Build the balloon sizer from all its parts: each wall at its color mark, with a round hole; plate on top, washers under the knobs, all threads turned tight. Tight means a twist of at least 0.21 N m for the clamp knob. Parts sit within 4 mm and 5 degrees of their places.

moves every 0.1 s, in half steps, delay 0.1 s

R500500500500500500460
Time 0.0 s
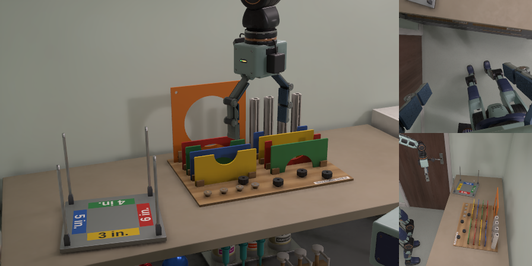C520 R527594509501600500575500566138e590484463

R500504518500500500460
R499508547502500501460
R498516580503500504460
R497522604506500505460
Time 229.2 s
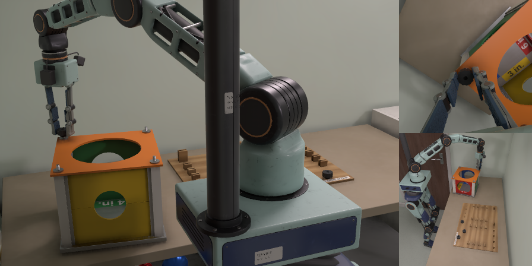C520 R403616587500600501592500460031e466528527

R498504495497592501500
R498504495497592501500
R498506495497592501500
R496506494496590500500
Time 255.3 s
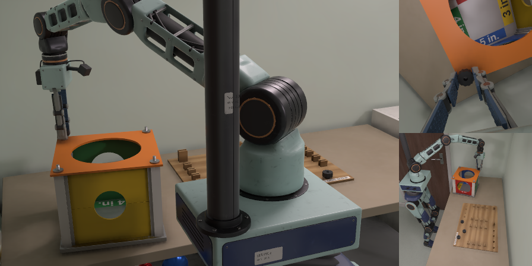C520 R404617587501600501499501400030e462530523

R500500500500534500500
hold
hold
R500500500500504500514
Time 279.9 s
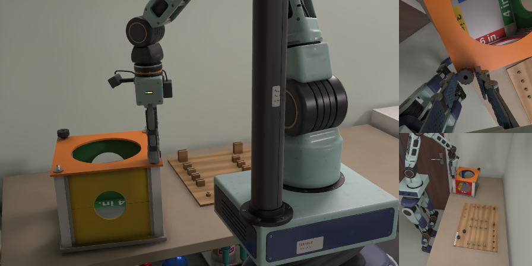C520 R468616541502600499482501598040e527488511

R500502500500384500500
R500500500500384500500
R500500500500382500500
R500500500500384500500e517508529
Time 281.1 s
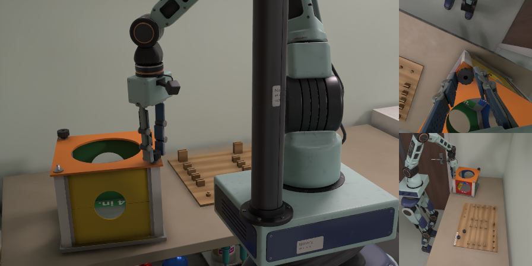C520 R468616541500600500442500418031e537493526

R500500500500620500500
R500500500502620501500
R500500500502618501500
R500500500500616500500
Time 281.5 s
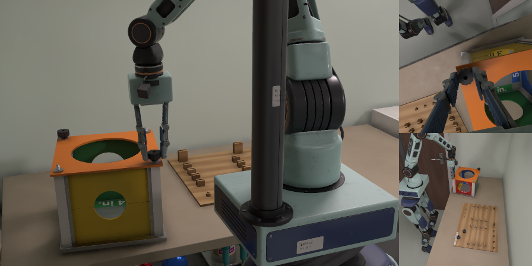C520 R468616541501600500400501490031e533490519

R500500500500618500500
R500500500500618500500
R500500500500616500500
R500500500500618500500
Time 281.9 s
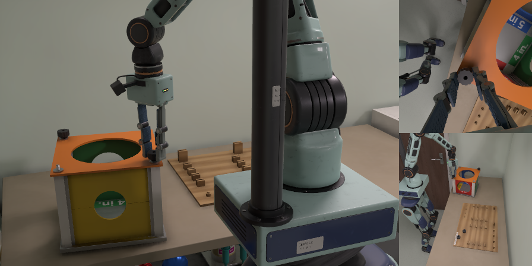C520 R468616541501600500429501571031e529489514

R501500498500618500500
R501500498500618500500
R501500498500616500500
R501500498501616498500
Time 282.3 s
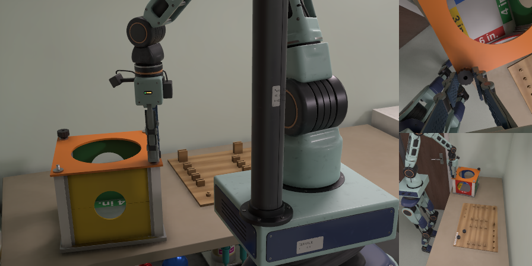C520 R468616541501600499510501599031e527488511

R501500498501618498500
R499500497500618500500
R499500497500616500500
R499500497500616500500
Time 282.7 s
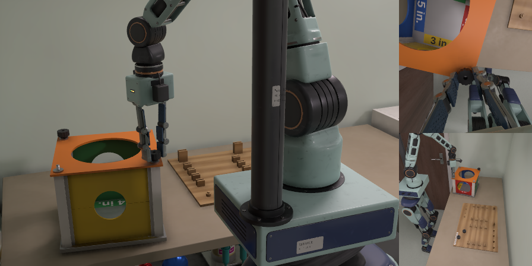C520 R468616541501600499583500555031e525488508

R499500497500618500500
R499500497500618500500
R499500497500618500500
R499500497500618500500
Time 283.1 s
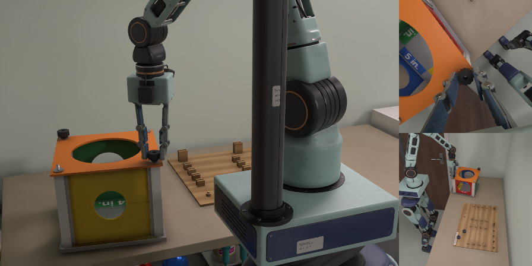C520 R469616541500600499596500470031e523487505

R499500497500618500500
R499500497500616500500
R499502497500616500500
R499502497498618499500
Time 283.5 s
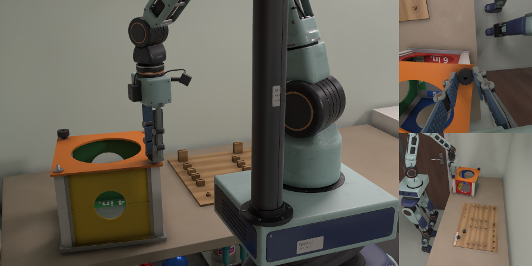C520 R469616541500600500538500407031e522487502

R499502497498610499500
R499502497500568500500
hold
R499500497498504499500
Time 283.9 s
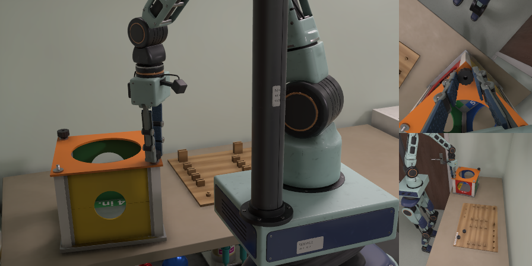C520 R469616541500600500466501406031e520487500

hold
hold
R499502497500450500510
R499502497500400500509
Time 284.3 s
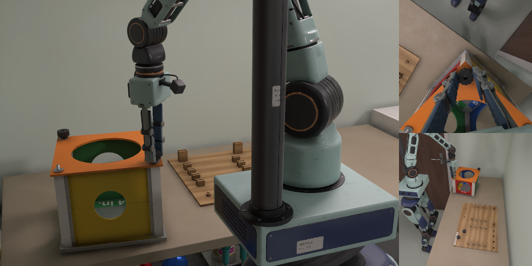C520 R469616541501600500464500407031e520487500

R498500499500382500500
R502500501500380500500
R502500501500382500500
R500500500501382498500
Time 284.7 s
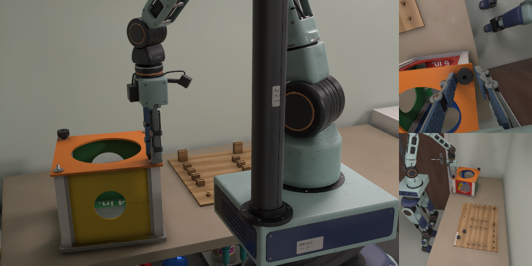C520 R468616541500600500542500409040e521487502

R500500500501382498500
R500500500498382499500
R502500501498384499500
R499500502501382498500
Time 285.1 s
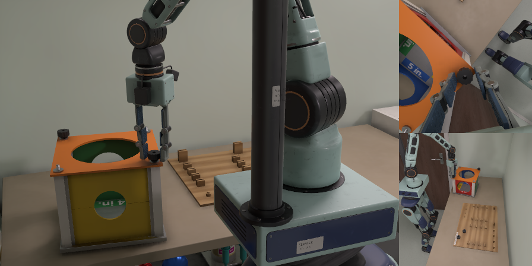C520 R469616541501600500597499476040e523487504

R500500500501382498500
R500500500500382500500
R502500501498384499500
R500500500499382497500
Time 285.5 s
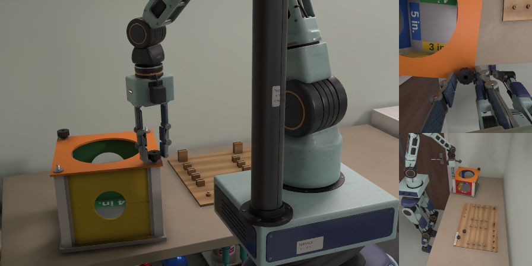C520 R469616541501600501580499560040e525487507

R500502500501382498500
R500502500500384500500e515504519
R502500501500382500500
R501498503500384500500
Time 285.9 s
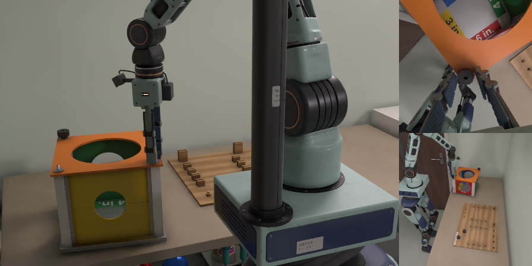C520 R469616541501600501504499600040e527488510

R498500499501382498500
R500500500501382498500
R500500500499384497500
R500500500498384499500
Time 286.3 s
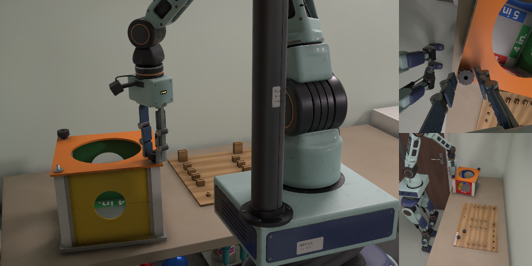C520 R469616541501600501425500566040e530489514

R500500500500382500500
R502500501500382500500
R502500501501384498500
R499500502501384498500
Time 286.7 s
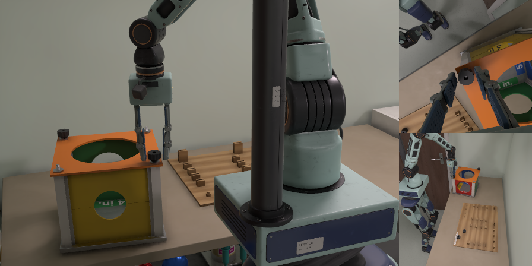C520 R469616541500600500401500484040e533490519

R500502500498384499500
R500500500498400499460
R500500500500482500500
R500500500500568500500
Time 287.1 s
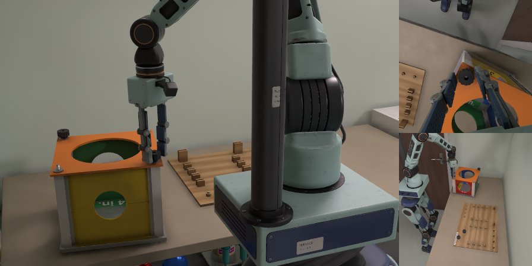C520 R469616541500600500445500416040e537493526

R500500500502610501500
R502500501502618501500
R502500501500618500500
R502500501500618500500
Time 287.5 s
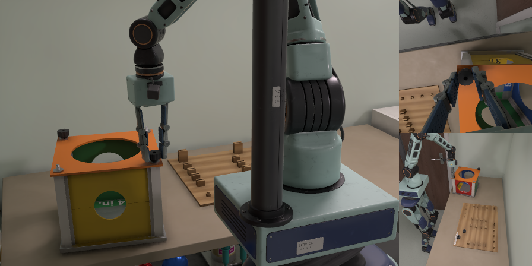C520 R468616541500600500405500468030e533490520

R502500501502618501500
R502500501501618503500
R502500501501620503500
R502500501502620501500
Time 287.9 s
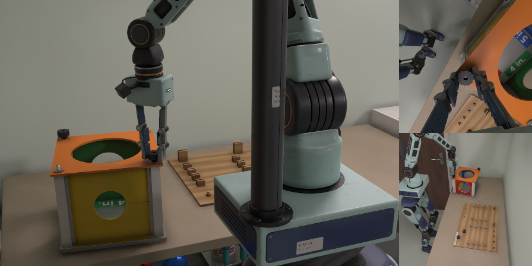C520 R468616541501600500415501552030e530489515

R502500501502618501500
R503500499502618501500
R503500499502618501500
R503500499502618501500
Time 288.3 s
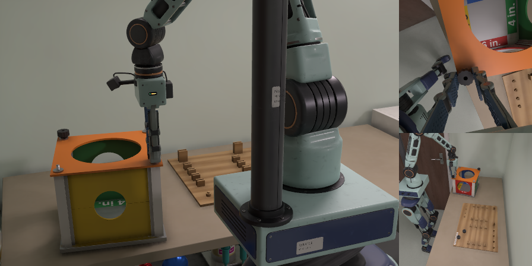C520 R468616541501600500488500599030e527488511

R503500499502618501500
R504500497502618501500
R504500497502618501500
R502500496500616500500
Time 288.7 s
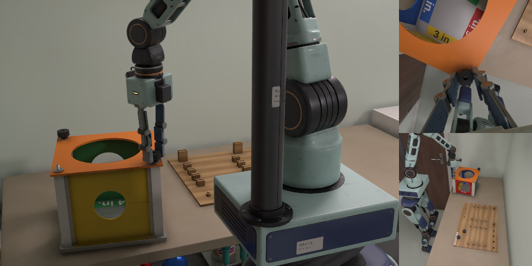C520 R468617541501600500569499572030e525488508

R502500496500618500500
R502500496500618500500
R502500496499620502500
R502500496499618502500
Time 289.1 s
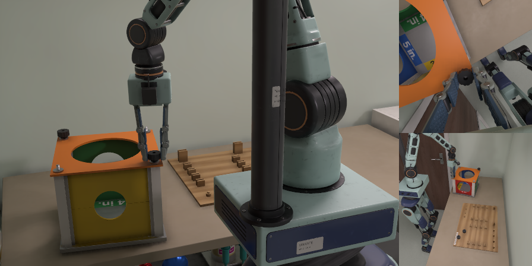C520 R468617541501600500600499492030e523488505

R500500496499618502500
R500500496499616502500
R500500496499616502500
R499500497501618503500
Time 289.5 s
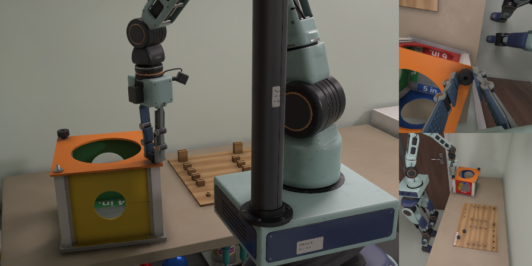C520 R469617541501600500557499418030e521488503

R499500497501618503500
R499500497502610501500
R499500497500568500500
R499500497500524500500
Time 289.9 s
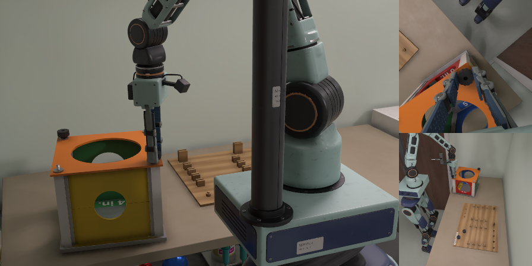C520 R469617541501600500474500403030e520487501

hold
hold
R499500497500452500510
R499500497500404500500
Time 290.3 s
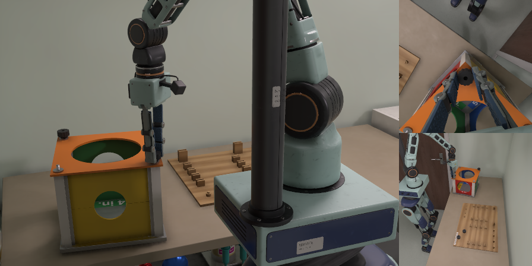C520 R469617541501600500464500407030e520487500

R498500499502386501500
R500500500500384500500
R502500501500386500500
R500500500500388500500
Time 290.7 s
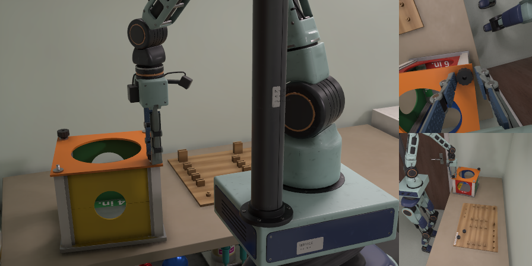C520 R469617541501600500540500409040e521487502

R500500500500388500500
R500500500500388500500
R501500503500388500500
R502500501500386500500
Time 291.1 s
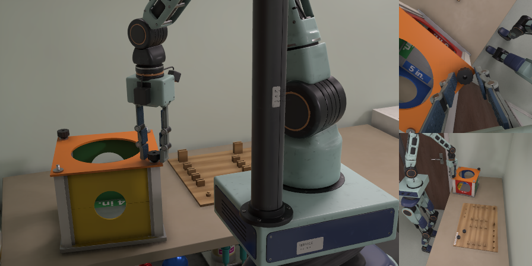C520 R469617541500600500595500470040e523487504

R500500500500388500500
R500500500501386498500
R500500500501386498500
R500500500500388500500
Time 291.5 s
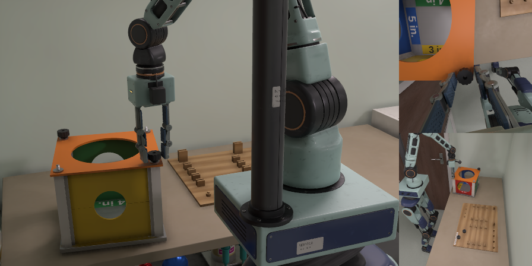C520 R469617541501600500585500552040e524488507

R500500500498386499500
R500500500500388500500e512502521
R500500500500388500500
R502500501500388500500
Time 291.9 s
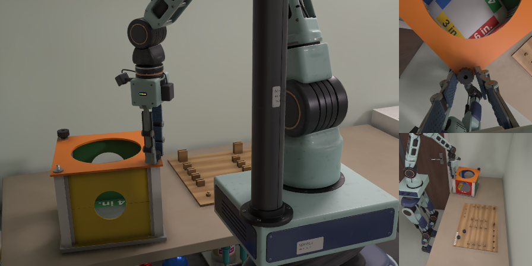C520 R469617541501600499517500599040e526488510

R500500500500386500500
R500500500500386500500
R500500500501386498500
R500500500501388498500
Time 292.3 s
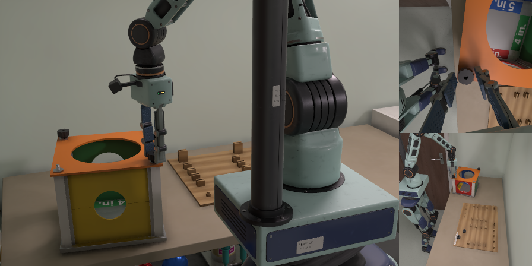C520 R469617541501600500436501577040e529488514

R500500500500388500500
R500500500500388500500
R500500500500386500500
R500500500500402500460
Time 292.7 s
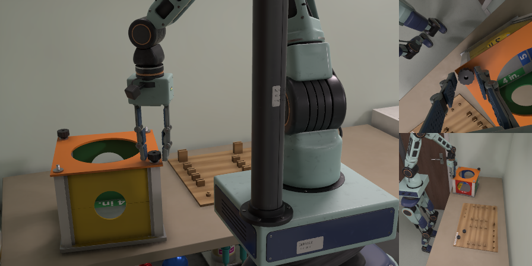C520 R469617541501600500400501503040e532490518

R500502500500478500500
R500502500500560500500
R501500503500598500500
R501500503500606500500
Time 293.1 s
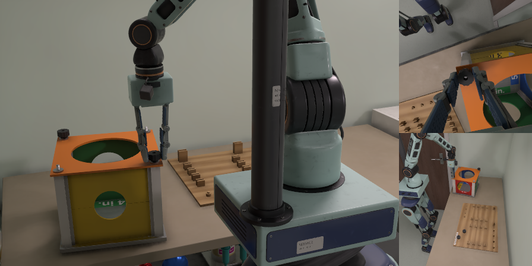C520 R468617541501600500401501484031e532490519

R502500501500606500500
R502500501500606500500
R504500502500606500500
R504500502500606500500
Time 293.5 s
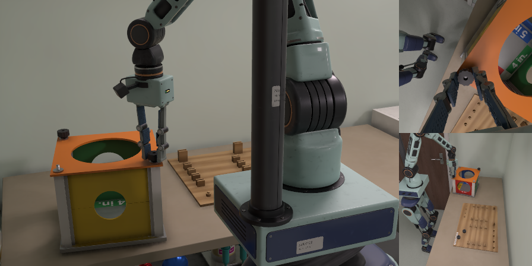C520 R468617541501600500419501558030e529489515

R504500502500606500500
R504500500500606500500
R504500500500604500500
R503500499500604500500
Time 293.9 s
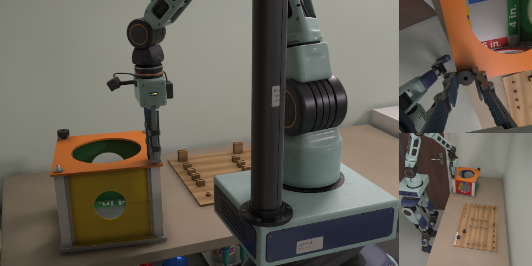C520 R468617541501600499485501599030e527488511

R503500499500606500500
R504500497500604500500
R504500497500594500500
R504500497500580500500
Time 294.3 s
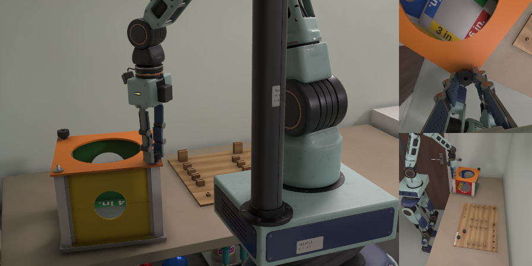C520 R468617541500600499558500581030e525488509

R504500497500576500500
R502500496500576500500
R502500496500576500500
R502500496500574500500
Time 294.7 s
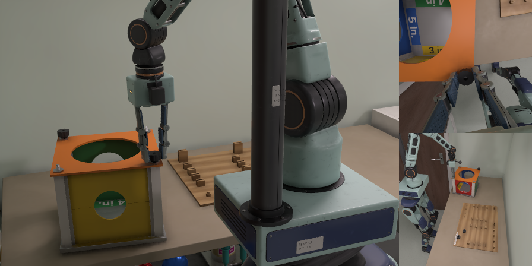C520 R468617541500600500594500535030e524487507

R502500496500574500500
R502500496500576500500
R500500496500576500500
R500500496499576502500
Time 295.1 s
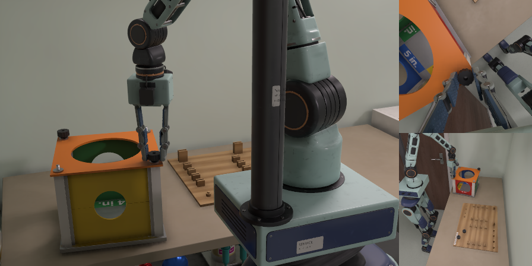C520 R469617542501600500598500481030e523487505

R500500496499574502500
R500500496499574502500
R500500496499576502500
R500500496499572502500
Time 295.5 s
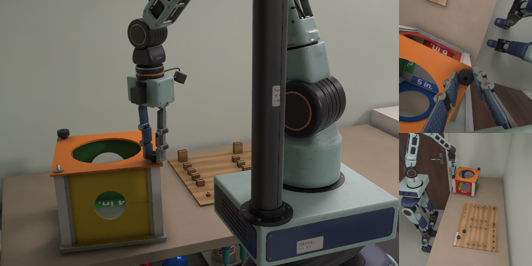C520 R469617541501600500573500432030e522487503

R499500497499556502500
R500500500500492500500
hold
hold
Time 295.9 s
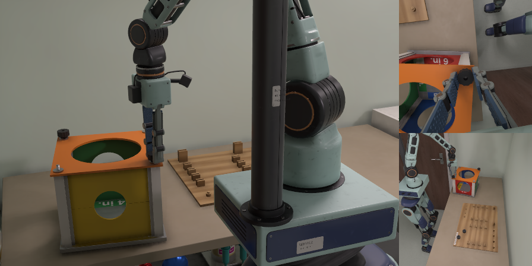C520 R469617541500600500551500414030e521487503

hold
hold
R500500500500520500500
R500500500500544500500
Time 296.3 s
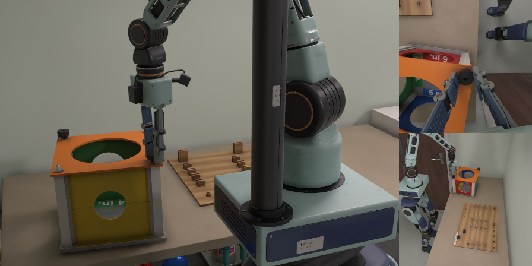C520 R469617541500600500554500416030e521487503

R500500500500554500500
R500500500500550500500
R500500500500532500500
R500500500500514500500
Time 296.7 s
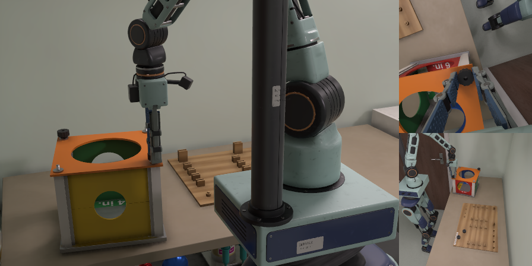C520 R469617541501600500522500402030e521487502

hold
hold
R500500500500524500500
R500500500500542500500
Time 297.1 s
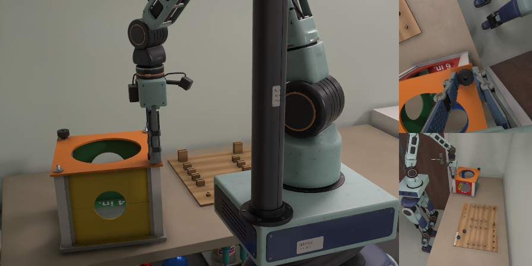C520 R469617541501600500518500402030e520487502

R500500500500534500500
hold
hold
R500498500500502500514
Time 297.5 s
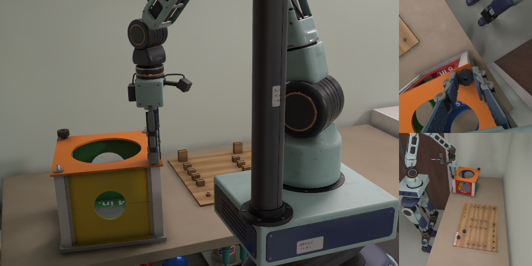C520 R469617541501600500500500400030e520487501

hold
hold
hold
hold
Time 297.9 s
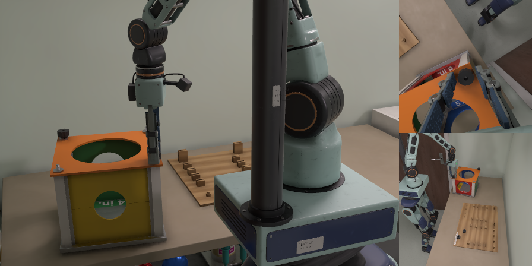C520 R469617541501600500499500400044e520487501

hold
R500476500
R505452503
R522448513500498500500
R542460528500496500500
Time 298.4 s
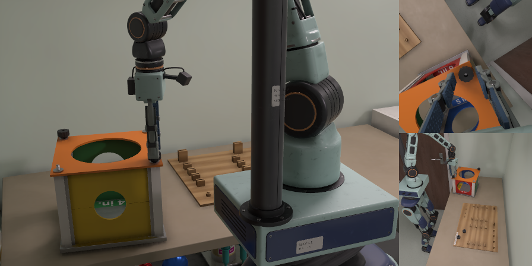C520 R469612542501600500499500400044e523486499

R568482547500490500500
R592502562500482500500
R602516569500476500500
R602524569501474498506
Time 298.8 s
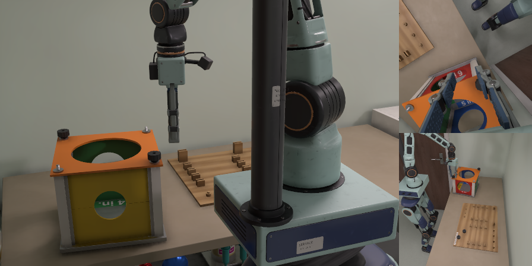C520 R483607551500600500507500400044e531484498

R601530566501472498500
R601534566501470498500
R600536568501468498500
R600538568503468499500
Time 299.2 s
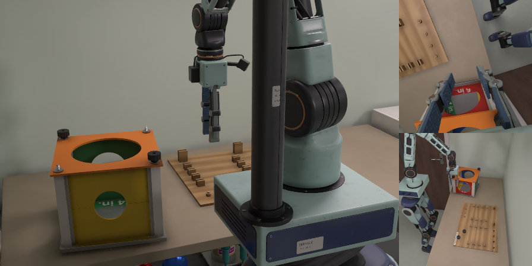C520 R505613565500600500528500404050e532485504

R602538569503466499500
R598538567503466499500
R599540565501466498500
R598542564501466498500
